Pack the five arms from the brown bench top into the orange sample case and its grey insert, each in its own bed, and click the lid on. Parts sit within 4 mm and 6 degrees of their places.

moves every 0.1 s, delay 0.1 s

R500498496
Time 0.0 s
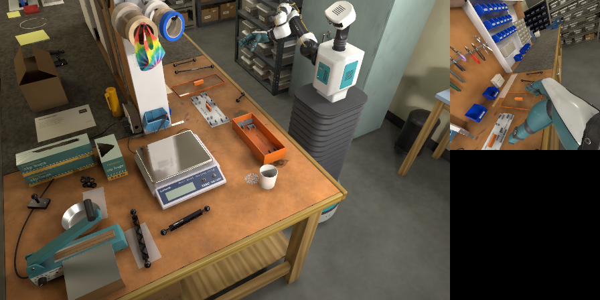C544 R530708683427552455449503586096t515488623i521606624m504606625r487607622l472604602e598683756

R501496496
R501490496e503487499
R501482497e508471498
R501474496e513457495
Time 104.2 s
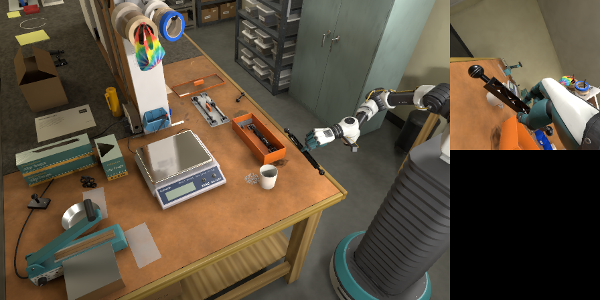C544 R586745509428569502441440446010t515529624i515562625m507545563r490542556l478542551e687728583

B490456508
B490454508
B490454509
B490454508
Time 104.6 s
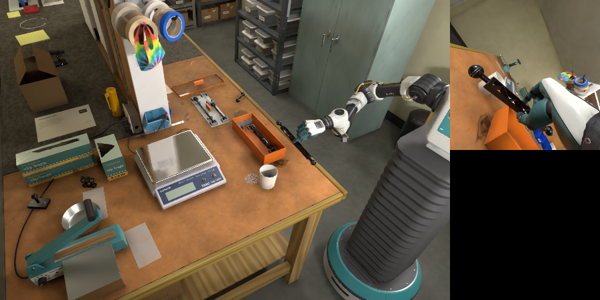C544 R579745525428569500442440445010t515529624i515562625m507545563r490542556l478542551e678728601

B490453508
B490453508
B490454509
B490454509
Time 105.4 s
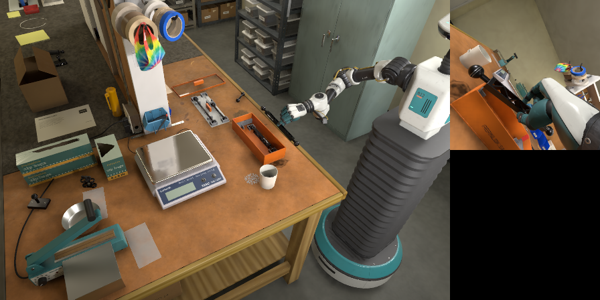C544 R564745555428569496445440442010t515529624i515562625m507545563r490542556l478542551e660728635

B492459507
B492461507
B492464507
B492466506
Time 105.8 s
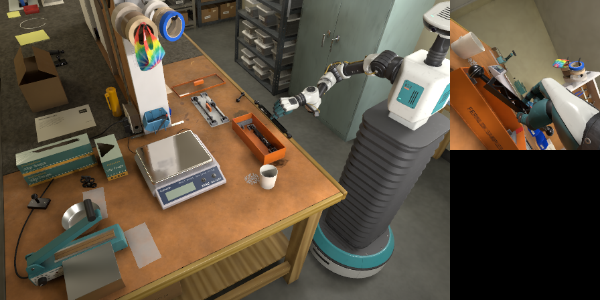C544 R557745567428569495446440441010t515529624i515562625m507545563r490542556l478542551e651728649

B493469506
B494471505
B494473505
B495476504
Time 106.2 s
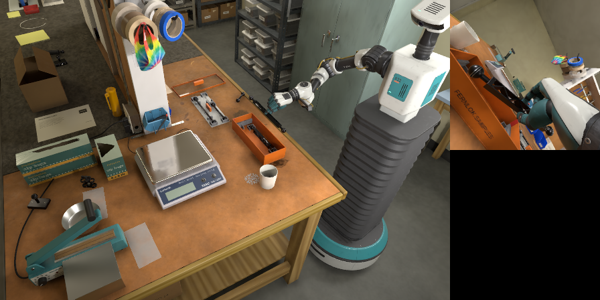C544 R552745577428569494447440440010t515529624i515562625m507545563r490542556l478542551e645728660

B496479504
B496482503
B496485503
B497489502
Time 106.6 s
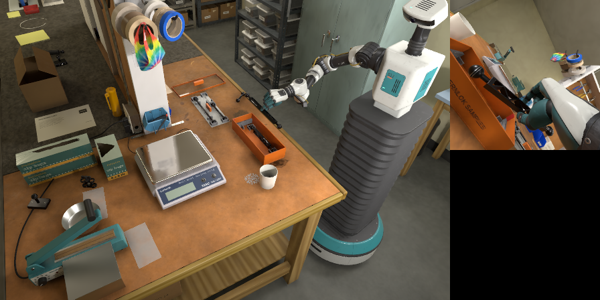C544 R548745583428569493448440439010t515529624i515562625m507545563r490542556l478542551e640728667

B498492501
B499495501
hold
hold
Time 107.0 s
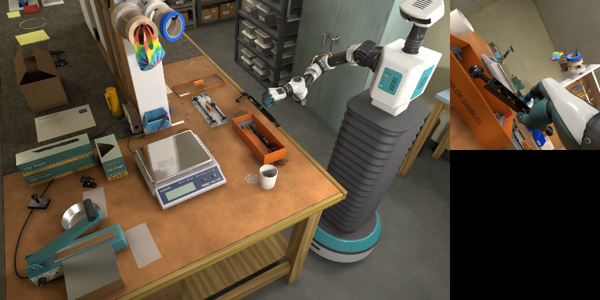C544 R547745586428569492448440439010t515529624i515562625m507545563r490542556l478542551e639728669

hold
hold
hold
R498499496500501499500
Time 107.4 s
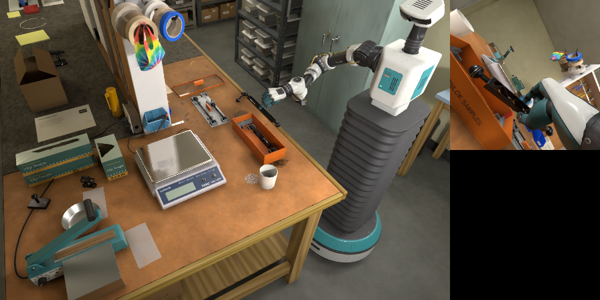C544 R547745585428569493448440439010t515529624i515562625m507545563r490542556l478542551e639728669

R497500493500502498500
R497500489500502497500
R497500486500502496500
R495501483500503494500
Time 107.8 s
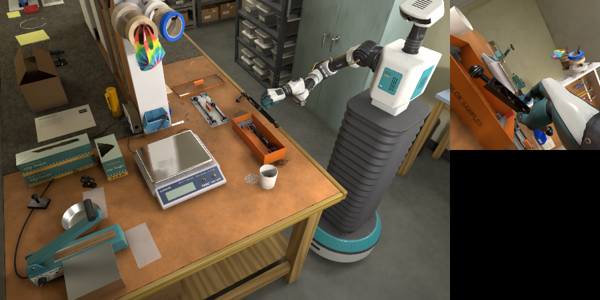C544 R546746583430572494445442440010t515529624i515562625m507545563r490542556l478542551e643741659

R492503480501504492500
R489504473501506489500
R486506466501507486500
R484507460501508484500
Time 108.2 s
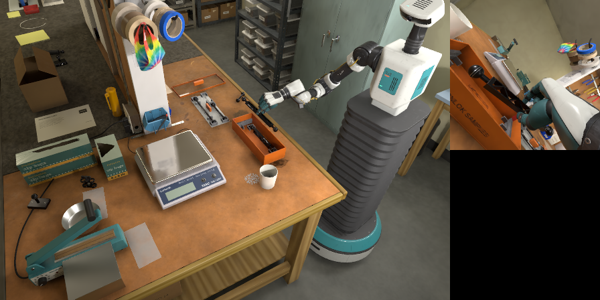C544 R542748575440580499434450445010t515529624i515562625m507545563r490542556l478542551e641757630

R483507458501508484500
R483507458501509483500
R485506462501508484500
R491502475500506490500
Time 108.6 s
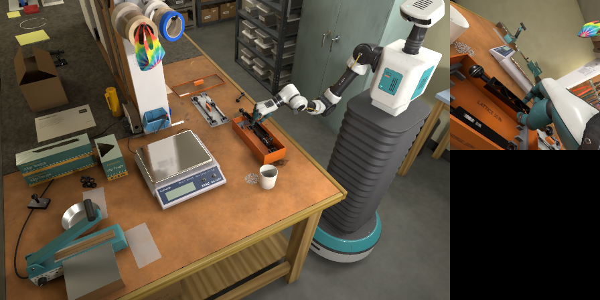C544 R535753558461592506418468453010t515529624i515562625m507545563r490542556l478542551e633755597

R498499491
hold
hold
hold
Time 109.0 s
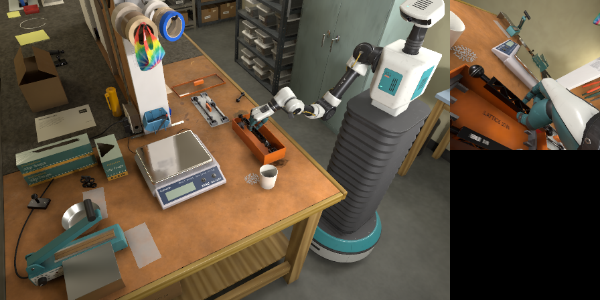C544 R534754554467594507414473456010t515529624i515563625m507545563r490542556l478542551e631754593

R502512500501500500500
R503526500
R504535501501500500500
R503534501
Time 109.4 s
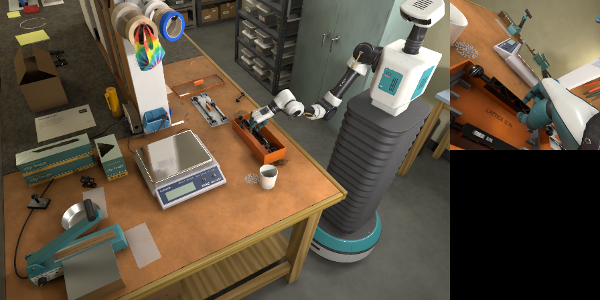C544 R534761554467594508414474456010t515529624i515563625m507545563r490542556l478542551e635756595

R502528501
R501519500
R501512499
R502510499
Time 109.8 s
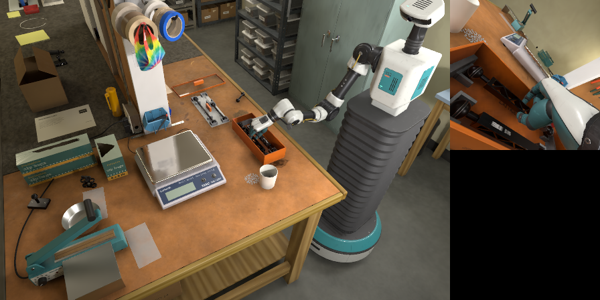C544 R534772555467594508414474456010t515529624i515563625m507545563r490542556l478542551e638758596

R502505500
hold
hold
hold
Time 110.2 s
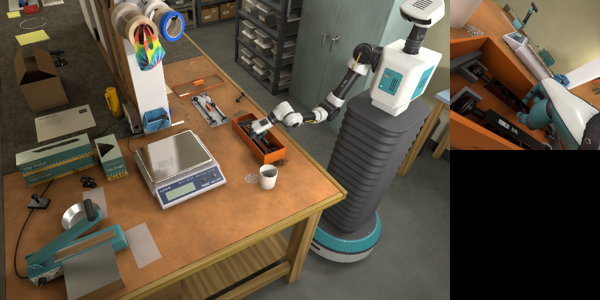C544 R534775554467594508414474456010t515529624i515563625m507545563r490542556l478542551e639758596

hold
hold
R501499500
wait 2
Rt500509498i501493498r500501499
Rt500503499i500498499r500501500
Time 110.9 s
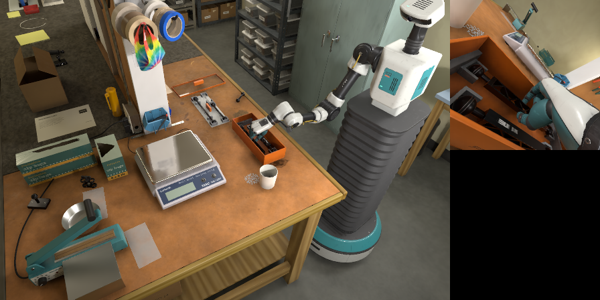C544 R534775555467594508414474456010t515529624i515563625m507545563r490542556l478542551e639758597

Rt500499500i500501500r500499500
Rt500497500i500503500r500499500
Rt500496500i500503500
Rt500497500
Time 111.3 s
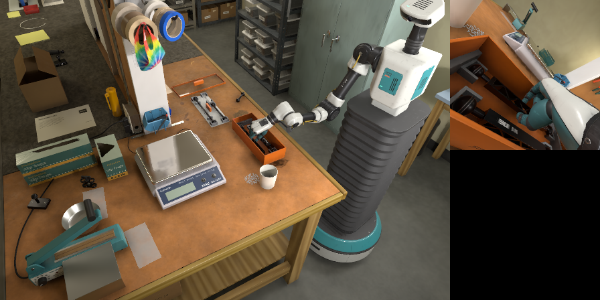C544 R534775555467594508414474456012t515528624i515565625m507545563r490542556l478542551e639758597

Rt500497500
Rt500496500
Rt500496501i499503500
Rt500496501
hold
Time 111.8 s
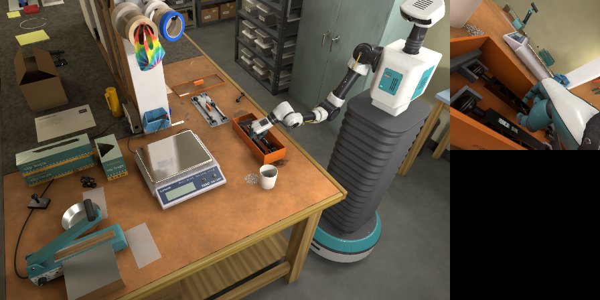C544 R535775555467594508414473456013t515527624i515565625m507545563r490542556l478542551e639758597

Rt500496501
Rt500495501i500504501
hold
R501491500
R501477500t500495501i500503500
R502461500t500499500
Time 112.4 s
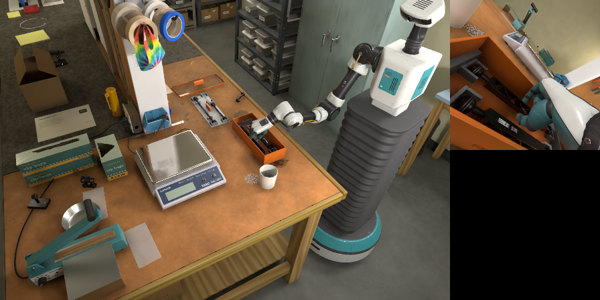C544 R535771555467594508414473456019t515522625i515568626m507545563r490542556l478542551e638758597

R504451501t500503500
R505450505501501500500m500500501r500500501
R504454513502504499500i500499500m500499505r500499504l500499501
R500466526504507498500m500498507r500499503l501498505
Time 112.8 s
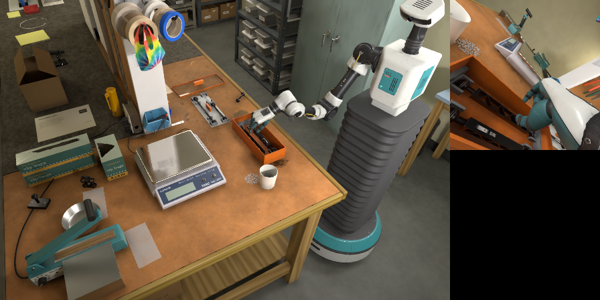C544 R536753557467594510413474457017t515525625i515569626m507544564r490541557l478542551e632754595

R495482541505511497500m500498508r500499506l500498504
R493495551507514496500m500499504l500500504
R492499554508516495500m500500502r500499503l500499504
R493499553508516495500m499500502r500500502l501499504
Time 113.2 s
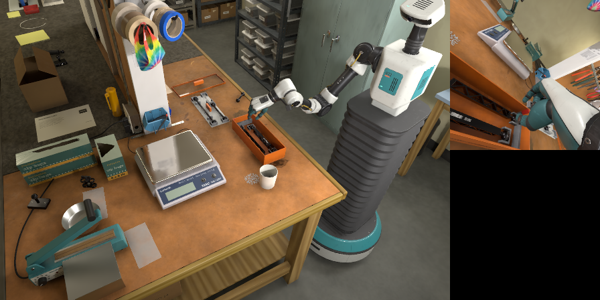C544 R533749574474594521407481469015t515525625i515569626m507542571r490540563l478540556e625751605

R493499553507516496500r500500502
R493499552507515496500r500500502
R492499553508515496500m500501501r500500502
R492498554508515496500m500501501
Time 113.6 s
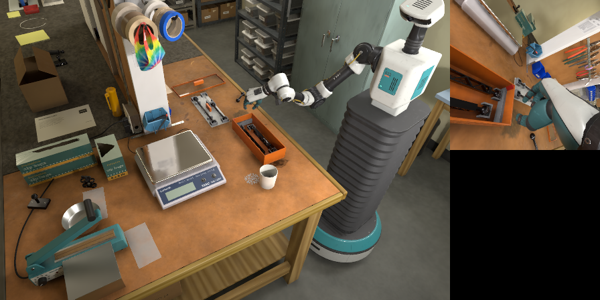C544 R530749596486593535401489489015t515525625i515569626m506542573r490540565l479539559e620747618

R492499554508515496500
R492498554508516496500m500501501
R492499552508516496500
R491498552507515496500
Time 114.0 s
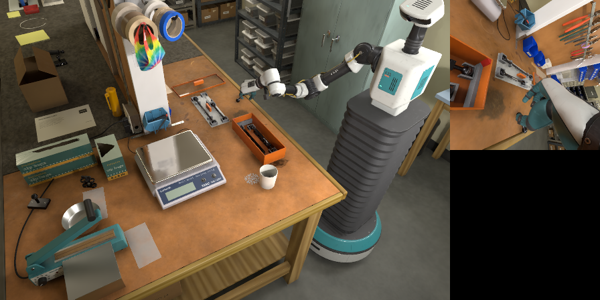C544 R527749620501589546401495510016t515525625i515569626m506543574r490540566l479539559e615740627

R491499553507515496500
R492499554508515496500
R492500554508515496500
R493507548507513496500
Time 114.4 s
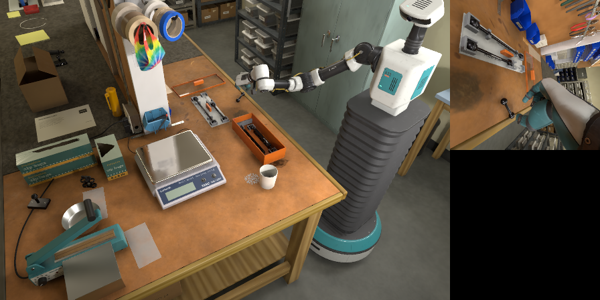C544 R524749642517583553405499531016t515525625i515569626m506543574r490540566l479539559e610733632

R495520538506511497500
R497524524504507498500
R499513509
R501502501
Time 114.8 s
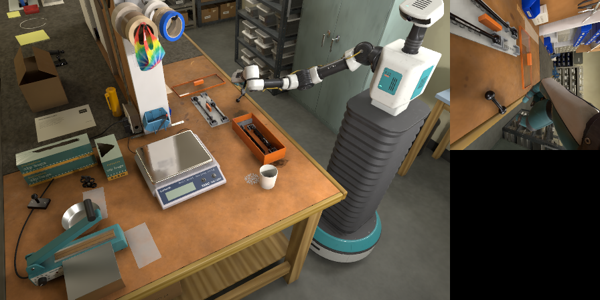C544 R522757656528579555410501544016t515525625i515569626m506543574r490540566l479539559e608732630

hold
hold
R502510500500500501500t500499500i500501500
R502523500
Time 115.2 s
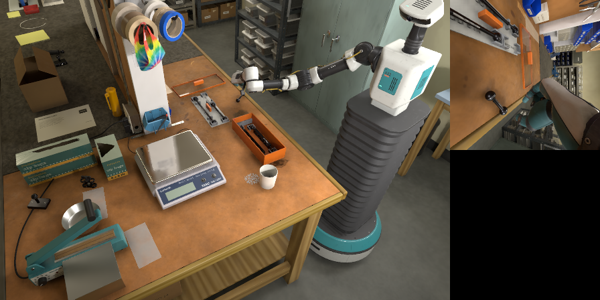C544 R522757656527579555410500544016t515525625i515569626m506543574r490540566l479539559e609732630

R502532500500499501500
R502531499
R502527499
R502519499
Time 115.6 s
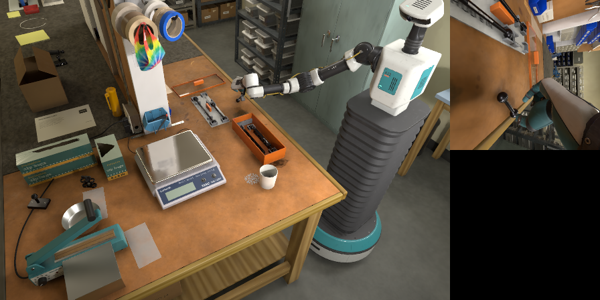C544 R522770656526579555410500543017t515524625i515570626m506544574r490540566l479539559e611736628

R502514499
R502511500
R502506500
hold
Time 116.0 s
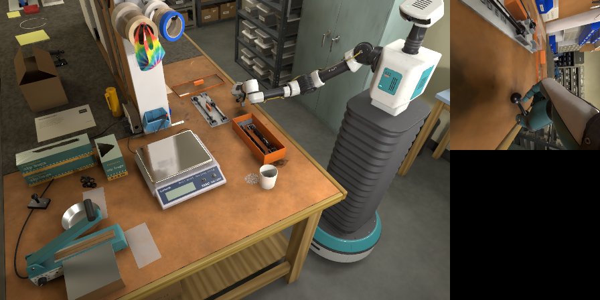C544 R522777656526579555410499543017t515524625i515570626m506544574r490540566l479539559e612737627

hold
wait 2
R501497500t500507500i500494500
R500497500
Rt500507500i500494500
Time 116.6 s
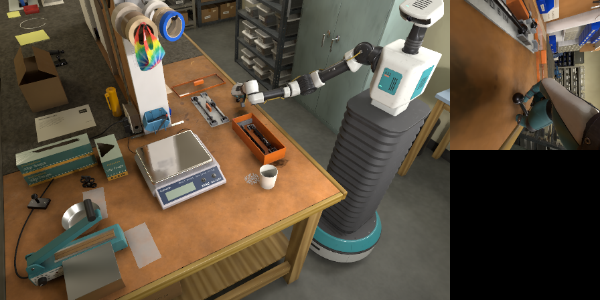C544 R522777656526579555410499543013t515527625i515567626m506544574r490540566l479539559e612737627

R501498500t500506500i500493500
Rt500506500i500494500
Rt500506500i501493500
Rt500506499i501493499
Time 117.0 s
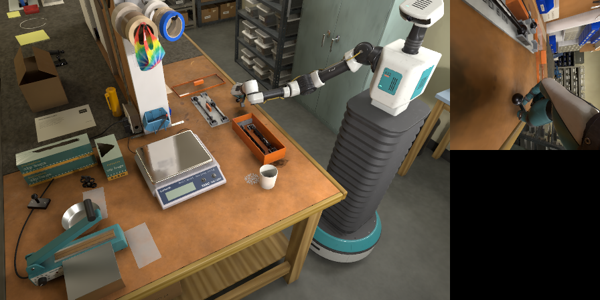C544 R522777657526579555410499543001t515535625i516559626m506544574r490540566l479539559e611737627

Rt500503499i501495499
Rt501506498i501494498m500500499r500500499l500500499
Rt501507497i501493497m500500497r500500497l500500498
Rt501508498i501493498l501500497
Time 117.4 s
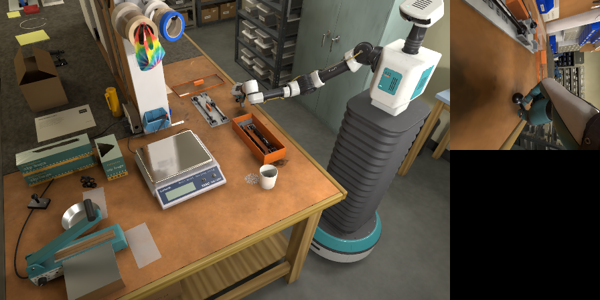C544 R522777657526579555410499543000t515536625i516557626m506544574r490540566l479539559e611737627

Rm500500497r500500497
Rm500500497r500500497l501500497
hold
Rm500500497r500501498l500501498
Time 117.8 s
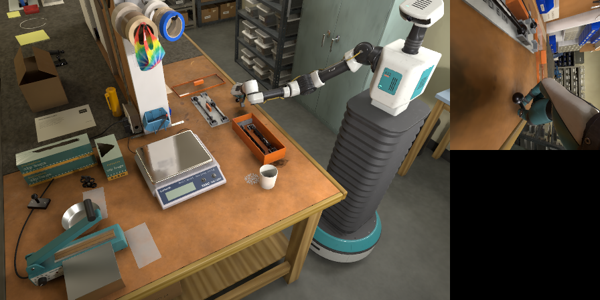C544 R522777657526579555410499543000t515537625i516557626m506544570r490540562l479539555e611737627

R502491500
R502480500
R501469499m500500499r499501499l500501499
R501461499
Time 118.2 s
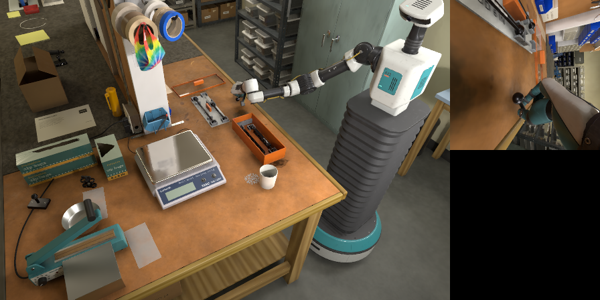C544 R522772657526579556410499543000t515537625i516557626m506544567r491540560l479540554e611736629

R500456496500497500500
R498454493500493500500
R496458488500489499500
R494460486500486499500
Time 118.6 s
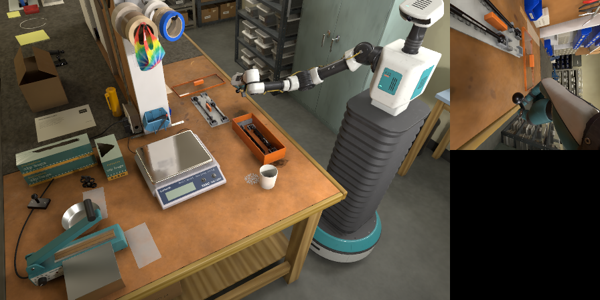C544 R520755655522579557407499537000t515537625i516557626m506544567r490541559l479541553e610732633

R495471488500488500500
R498484494500493500500
R501495498500498500500
hold
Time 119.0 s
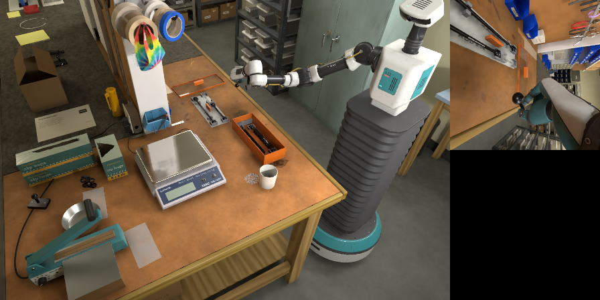C544 R518746651515579560403500524000t515537625i516557626m506544567r490541559l479541553e609731634

hold
B500499501
B498497502
B496495504
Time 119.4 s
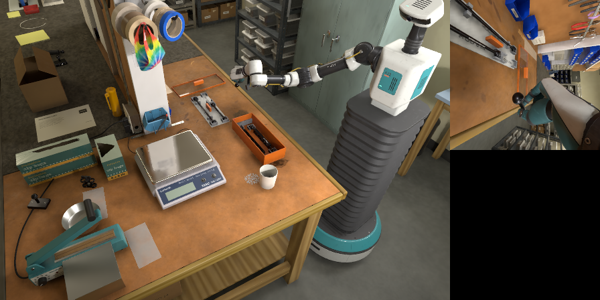C544 R518746651515579560403500524000t515537625i516557626m506544567r490541559l479541553e609731635

B494492506
B492488509
B490485511
B488482513
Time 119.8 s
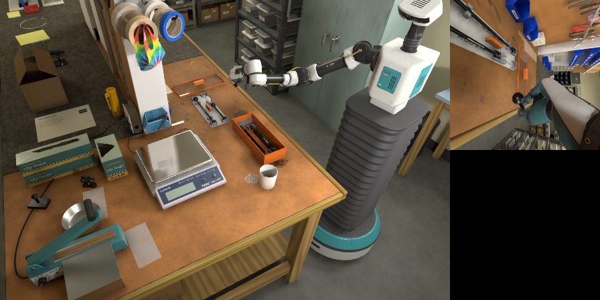C544 R516746652513579560402500522000t515537625i516557626m506544567r490541559l479541553e607731638

B486480515
B485477518
B483475519
B482473520
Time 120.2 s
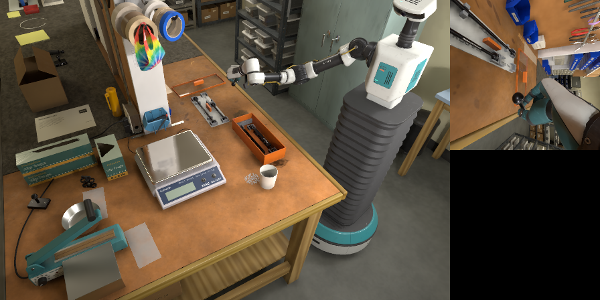C544 R511746654510579561401500517000t515537625i516557626m506544567r490541559l479541553e603731645

B480471522
B479469524
B478466525
B477465526
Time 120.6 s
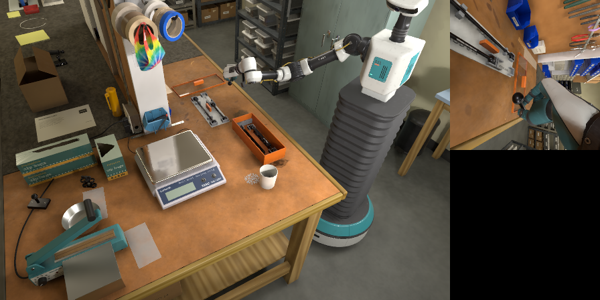C544 R505746657506579561401500510000t515537625i516557626m506544567r490541559l479541553e597731653

B476464527
B476464527
B475463528
B475462529
